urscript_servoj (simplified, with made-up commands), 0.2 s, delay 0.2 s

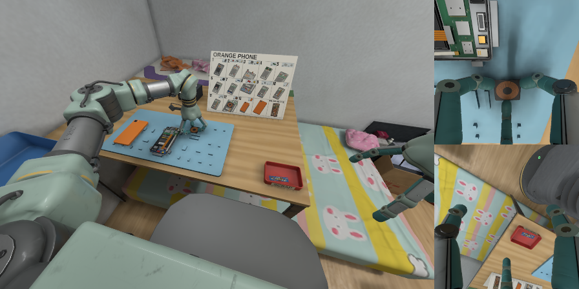R joints 113 67 -86 130 -113 130 109, 334 -308 197, 0 0 -100, 0 100 0, 142, tips 0 -82 147, 71 41 147, -71 41 147. L joints 87 38 -93 77 -123 102 38, 581 269 12, -1 0 -100, 86 51 0, 44, tips 0 32 133, 26 -15 133, -25 -14 133. Torso joints 248. Base. Camera 101 20 501, 64 17 -75, 26 -97 0
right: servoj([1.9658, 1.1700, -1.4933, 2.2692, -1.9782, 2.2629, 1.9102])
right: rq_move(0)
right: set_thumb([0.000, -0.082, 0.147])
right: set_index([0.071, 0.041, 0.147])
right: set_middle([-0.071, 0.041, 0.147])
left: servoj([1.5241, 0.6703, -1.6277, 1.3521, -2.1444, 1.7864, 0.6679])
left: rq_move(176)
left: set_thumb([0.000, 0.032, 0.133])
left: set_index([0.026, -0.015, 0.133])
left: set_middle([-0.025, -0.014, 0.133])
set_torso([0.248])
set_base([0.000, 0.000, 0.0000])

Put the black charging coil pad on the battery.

right: servoj([1.9664, 1.1701, -1.4926, 2.2707, -1.9776, 2.2631, 1.9115])
left: servoj([1.5622, 0.7578, -1.6310, 1.4674, -2.1421, 1.8209, 0.6778])
left: rq_move(202)
left: set_thumb([0.000, 0.028, 0.132])
left: set_index([0.021, -0.012, 0.130])
left: set_middle([-0.019, -0.011, 0.130])
set_base([0.000, 0.000, -0.0003])
